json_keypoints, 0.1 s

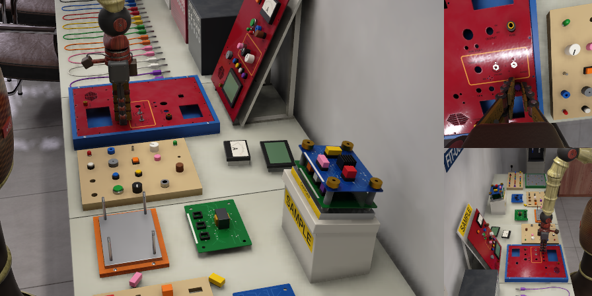R 435 227 877, 0 0 -100, 17 -99 0, 15. Base. Camera 736 -1279 1744, -2 84 -54, 100 3 1
{"arm": {"points": [435.3, 227.4, 996.5, 432.4, 244.4, 876.5, 438.3, 210.1, 876.5]}, "base": [0.0, 0.0, 0.000]}

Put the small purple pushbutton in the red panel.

{"arm": {"points": [434.8, 227.0, 987.0, 433.3, 236.8, 867.0, 436.6, 217.0, 867.0]}, "base": [-0.1, 0.0, 0.000]}
